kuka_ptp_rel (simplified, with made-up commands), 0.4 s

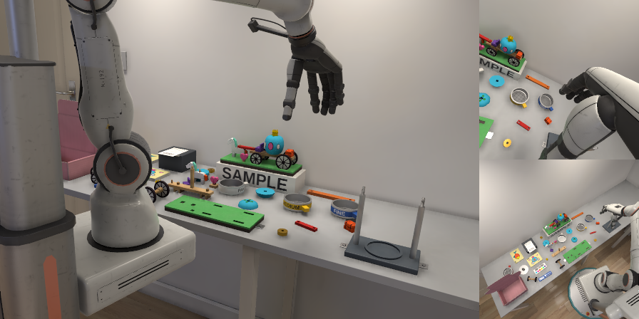R joints 37 -14 110 8 67 -64, 481 -196 366, 0 0 -100, 100 0 0, 136, tips 21 -15 175, 30 148 177, 6 149 178, -18 150 173, -40 147 146. Torso joints 462. Base. Camera -440 -718 532, 75 60 -28, 63 -77 5

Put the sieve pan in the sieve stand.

PTP_REL {A1 0.12, A2 0.11, A3 -0.07, A4 0.08, A5 0.05, A6 -0.15}
SET_base({forward -12.8, left 52.1, turn_left 0.11})
